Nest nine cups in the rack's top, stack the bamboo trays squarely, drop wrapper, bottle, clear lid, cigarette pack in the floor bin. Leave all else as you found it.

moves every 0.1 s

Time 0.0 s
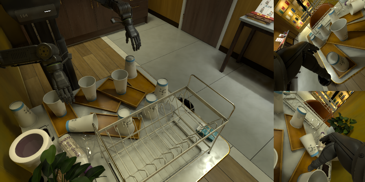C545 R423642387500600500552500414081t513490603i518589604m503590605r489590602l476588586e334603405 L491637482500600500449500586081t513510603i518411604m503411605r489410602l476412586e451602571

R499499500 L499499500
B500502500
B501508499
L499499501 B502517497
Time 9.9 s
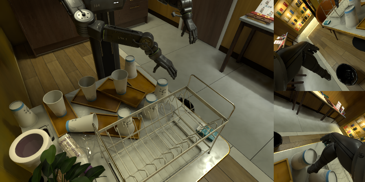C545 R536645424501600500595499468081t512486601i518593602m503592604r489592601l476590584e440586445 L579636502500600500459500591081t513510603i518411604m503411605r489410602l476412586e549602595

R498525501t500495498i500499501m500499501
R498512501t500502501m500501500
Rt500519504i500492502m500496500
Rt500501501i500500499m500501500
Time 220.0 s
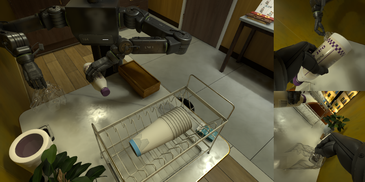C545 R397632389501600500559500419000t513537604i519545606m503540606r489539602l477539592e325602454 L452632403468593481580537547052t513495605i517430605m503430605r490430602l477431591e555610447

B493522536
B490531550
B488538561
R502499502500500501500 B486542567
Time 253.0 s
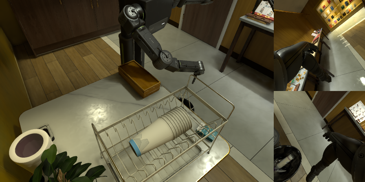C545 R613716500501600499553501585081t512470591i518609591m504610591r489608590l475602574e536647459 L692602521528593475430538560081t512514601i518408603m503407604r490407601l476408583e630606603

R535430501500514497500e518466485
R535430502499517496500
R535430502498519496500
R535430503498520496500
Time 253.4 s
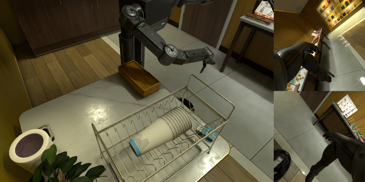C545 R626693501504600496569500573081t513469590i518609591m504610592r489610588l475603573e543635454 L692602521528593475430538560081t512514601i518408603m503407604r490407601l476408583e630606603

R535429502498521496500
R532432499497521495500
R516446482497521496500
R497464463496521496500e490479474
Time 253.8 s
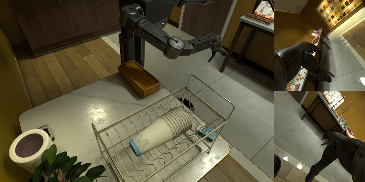C545 R635672498507599491584498554081t513469590i518609591m504610592r489610588l475603572e548623454 L693602522528593475430538560081t512514601i518408603m503407604r490407601l476408583e630606603

R482481443496521496500e475488462
R475491433496520497500e468493460
R472497429496520498500e463497462
R472500428495520498500e462499466
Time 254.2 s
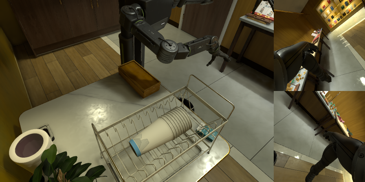C545 R628668475508598485595497532081t513469590i518609591m504610592r489610588l475603572e538620440 L692602521528593475430538560081t512514601i518408603m503407604r490407601l476408583e630606603

R472500427495520498500e463499470
R472500427495520499500e464498474
R472500427495520500500e466497478
R472500427495521500500e468496481
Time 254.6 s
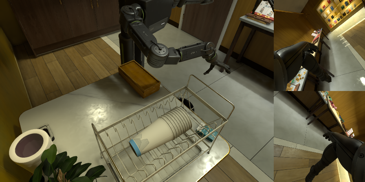C545 R619669450505597477600497509081t513469590i518609591m504610592r489610588l475603572e525620430 L692602521528593475430538560081t512514601i518408603m503407604r490407601l476408583e629606603

R472500427494521500500
R472500428494520501500
R472500428494520501500
R472500427494520502500
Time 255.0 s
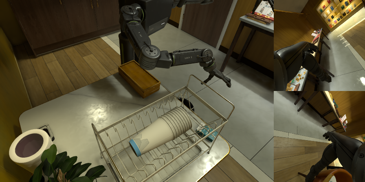C545 R609669425498596471599497484081t513469590i518609591m504610592r489610588l475603572e515619425 L692602521528593475430538560081t512514601i518408603m503407604r490407601l476408583e629606603

R472499427495521502500e483494492
R473499427495521502500e487493494
R473499427495521502500e492495496
R473500427495520503500e496496498
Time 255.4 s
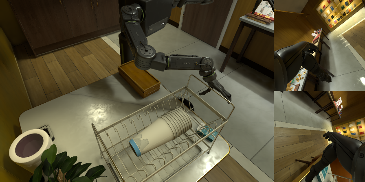C545 R600669399488594467592498461081t513469590i518609591m504610592r489610588l475603572e509617422 L692602521528593475430538560081t512514601i518408603m503407604r490407601l476408583e629606603

R473500427495520503500e502495499
R473500427495520504500
R473500428495520504500
R475503433496519504500
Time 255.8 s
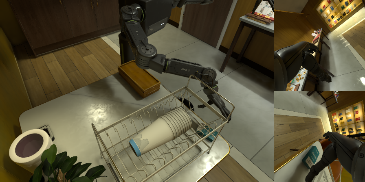C545 R591669374476591467580500440081t513469590i518609591m504610592r489610588l475603572e510615422 L692602521528593475430538560081t512514601i518408603m503407604r490407601l476408583e629606603

R481512451497514503500
R488520471498509502500
R495518488
R498510496
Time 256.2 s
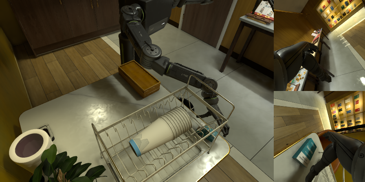C545 R587674363470590469573501432081t513469590i518609591m504610592r489610588l475603572e516617425 L692602521528593475430538560081t512514601i518408603m503407604r490407601l476408583e629606603

hold
R499501501
hold
hold
hold
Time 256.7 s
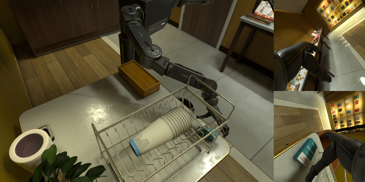C545 R587675363470590468573500432081t513469590i518609591m504610592r489610588l475603572e516618425 L692602521528593475430538560081t512514601i518408603m503407604r490407601l476408583e629606603

hold
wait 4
R498506501t500505504i500495504m500495504r500496504l501495505
R498513501r500491507
R499519501i500495504m500495504r500496504l501496504
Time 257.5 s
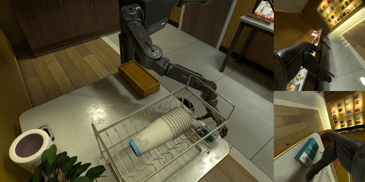C545 R587678363470590468573501432081t513473593i518604594m504605595r489604593l476597579e517619426 L692602521528593475430538560081t512514601i518408603m503407604r490407601l476408583e629606603

R499521501499500499500t500502502i500495504m500495504r500496503
R499521502r500498502
R498518502t500502502
R498512501t500503502
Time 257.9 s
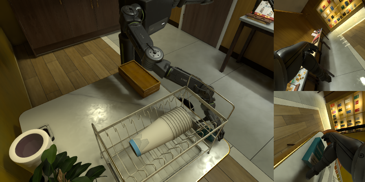C545 R587685364470590468573500432081t513476596i518600598m504601598r489602595l477596579e519622428 L692602521528593475430538560081t512514601i518408603m503407604r490407601l476408583e629606603

Ri500498501m500498501
Ri500500499m500499500
Ri500500499
Rm500501500
Ri500501500
Rt500506503i500497503m500495503r500494504l500495504
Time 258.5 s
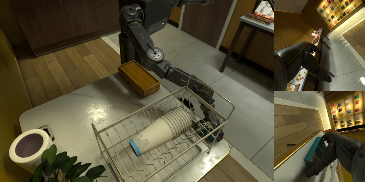C545 R587686364471590468573499432081t513478597i518600597m504601599r489601596l477596579e519623428 L692602521528593475430538560081t512514601i518408603m503407604r490407601l476408583e629606603

Rt500511506i500491506m500489506r500488507l500490507
Rt500511506i500488507m500488506r500487506l500490507
Ri500487505m500489503r500487503l500490506
Rt500496498i500499500m500489501r500488500l500496502
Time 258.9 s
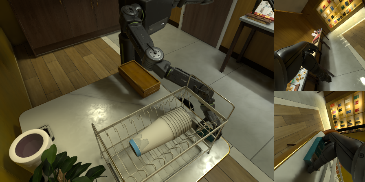C545 R587685364471590468573499432081t512485601i518590603m504586605r489586602l477583589e519623428 L692602521528593475430538560081t512514601i518408603m503407604r490407601l476408583e629606603

Rt501494496m500494500r500501500l500496502
Rt500506502i500501500m500501500r501500500l500501499
Rt499516506i500496502m500502501r500499500
Rt500518506i500493502m500499500r500499500
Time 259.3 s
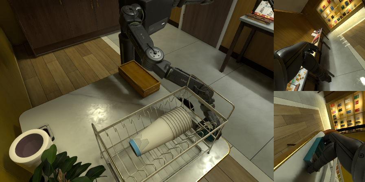C545 R587685364470590468573499432081t511486602i518592603m503586605r490585602l478581589e519623428 L692602521528593475430538560081t512514601i518408603m503407604r490407601l476408583e629606603

Ri500493502m500494500r500498500
R499495503t504514504r500496501
R499484507500499500500t505515505i500495502m500493501
R500479522501495499500e477490487
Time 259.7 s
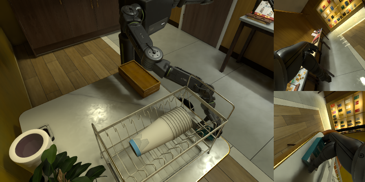C545 R587682365470590468574500432081t512489602i518588604m503585605r490584602l478580590e518622428 L693602521528593475430538560081t512514601i518408603m503407604r490407601l476408583e629606603

R501481544502489497500t504512504e466490483
R501488562502485496500t500513504i500494502m500495500r500499500l499500500
R501492573503482496500t499509502i500495502m500497500
R501494577504481497500t499508501i500495501m500497499l499500500
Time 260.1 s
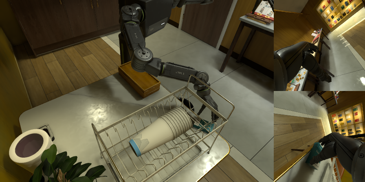C545 R588678385480591465584498446063t513505607i518582606m503579606r490582603l477579590e505620422 L692602521528593475430538560081t512514601i518408603m503407604r490407601l476408583e629606603

R503494576505481497500t499491498i500501499m500500499r500499500
R502496554504487498500t499492498i500500499m500501500r500497500
R500498529t500494498i500499499
Rt500500499i500497500
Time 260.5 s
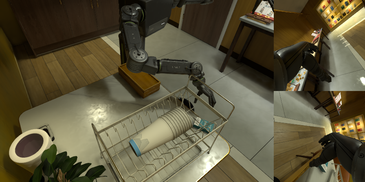C545 R589677402487593466591498459068t513499605i518580606m503579605r490580603l477578591e500621421 L692602521528593475430538560081t512514601i518408603m503407604r490407601l476408583e630606603

Rt500498500i500501500m500499500
Rt500504501i500498500m500498500
R499497500500502499500t500496500i500505500m500506500r500506500l499506497
R499490500502508498500t500495499
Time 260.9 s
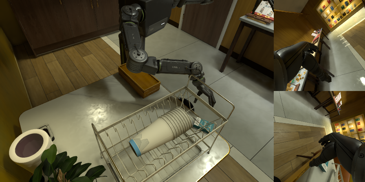C545 R589677402487593466590497458072t513498605i518583606m503582606r490583603l477580590e499621421 L692602521528593475430538560081t512514601i518408603m503407604r490407601l476408583e630606603

R499481499504517495500
R499472497507527492500l500504498
R499467494508535490500e512491500
R498468490509539488500e514482498
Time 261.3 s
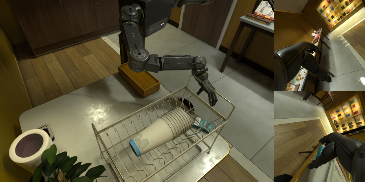C545 R589668401487597479572494431078t513494604i518585606m503585605r490585603l477583588e501619421 L692602521528593475430538560081t512514601i518408603m503407604r490407601l476408583e629606603

R497473485508541488500e517476498
R496480480507541487500e517472498
R495487475506541487500e518475500
R495495470505541486500e518477501
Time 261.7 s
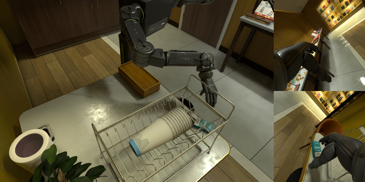C545 R589662395495600492530494405079t513494604i518585606m503585605r490585603l477583588e506611421 L692602521528593475430538560081t512514601i518408603m503407604r490407601l476408583e629606603

R494502466504542486500e519484504
R493508463502542485500e523487505
R493513461501542486500e525490509
R493516460500541486500e531495511
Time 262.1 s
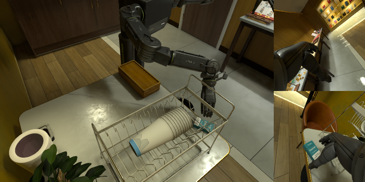C545 R587665382509599495480497402079t513494604i518585606m503585605r490585603l477583588e513606422 L692602521528593475430538560081t512514601i518408603m503407604r490407601l476408583e629606603

R494519462500538487500e532499515
R495524472499528490500e529505515
R497524483498517494500
R498518493499508497500
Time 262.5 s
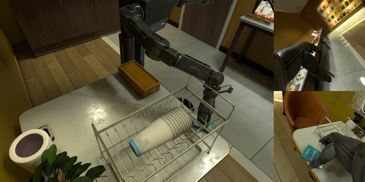C545 R586673373517598490450500413079t513494604i518585606m503585605r490585603l477583588e523606426 L693602521528593475430538560081t512514601i518408603m503407604r490407601l476408583e629606603

R498509498
hold
hold
hold
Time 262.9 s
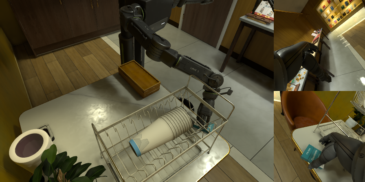C545 R586674372518598490449500414079t513494604i518585606m503585605r490585603l477583588e524608427 L692602521528593475430538560081t512514601i518408603m503407604r490407601l476408583e629606603

hold
hold
hold
hold
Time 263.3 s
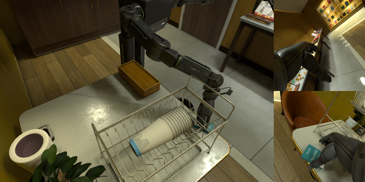C545 R586674372518598490449500414079t513494604i518585606m503585605r490585603l477583588e524608427 L692602521528593475430538560081t512514601i518408603m503407604r490407601l476408583e629606603

hold
hold
hold
hold
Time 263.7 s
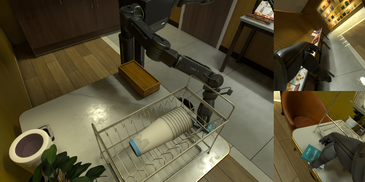C545 R586674372518598490449500414079t513494604i518585606m503585605r490585603l477583588e524608427 L692602521528593475430538560081t512514601i518408603m503407604r490407601l476408583e629606603

hold
hold
hold
hold
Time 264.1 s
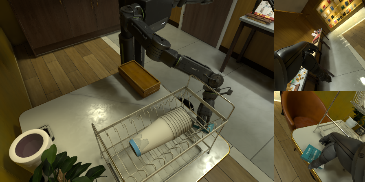C545 R586674372518598490449500414079t513494604i518585606m503585605r490585603l477583588e524608427 L692602521528593475430538560081t512514601i518408603m503407604r490407601l476408583e629606603

hold
hold
hold
hold
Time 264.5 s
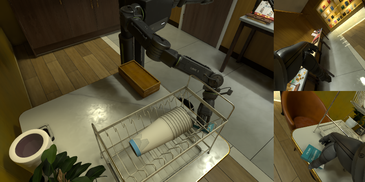C545 R586674372518598490449500414079t513494604i518585606m503585605r490585603l477583588e524608427 L692602521528593475430538560081t512514601i518408603m503407604r490407601l476408583e629606603

hold
hold
hold
hold
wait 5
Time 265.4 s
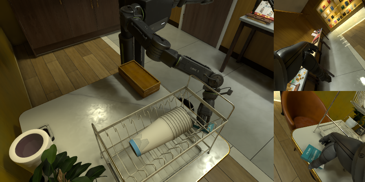C545 R586674372518598490449500414079t513494604i518585606m503585605r490585603l477583588e524608427 L692602521528593475430538560081t512514601i518408603m503407604r490407601l476408583e629606603

hold
hold
hold
hold
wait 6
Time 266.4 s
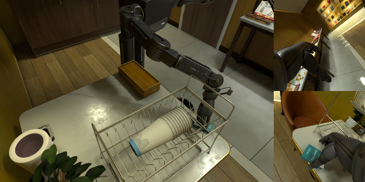C545 R586674372518598490449500414079t513494604i518585606m503585605r490585603l477583588e524608427 L692602521528593475430538560081t512514601i518408603m503407604r490407601l476408583e629606603

R497507501499500500500
R496514501
R496519501
R497520501
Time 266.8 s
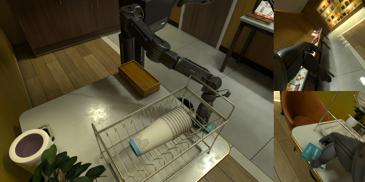C545 R586679372517598489449500414079t513494604i518585606m503585605r490585603l477583588e524610428 L692602521528593475430538560081t512514601i518408603m503407604r490407601l476408583e629606603

R498520501
R498518501
R499512501
hold
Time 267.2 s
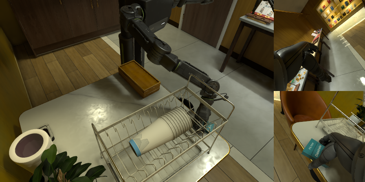C545 R586685372518598489449500414079t513494604i518585606m503585605r490585603l477583588e526614429 L692602521528593475430538560081t512514601i518408603m503407604r490407601l476408583e629606603

hold
R498500500
hold
hold
hold
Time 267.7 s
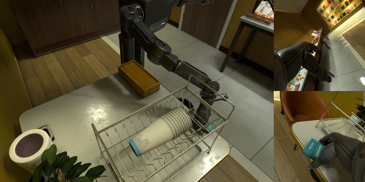C545 R586685372518598489449500414079t513494604i518585606m503585605r490585603l477583588e526615430 L692602521528593475430538560081t512514601i518408603m503407604r490407601l476408583e629606603

Rt500506500i500497500m500495500r500496500l500495502
Rt500512500i500491500m500489500r500490500l500489503
Rt500512500i500490499m500488500r500489500l500488503
Rt500511500i500491499m500488500r500489500l499495500
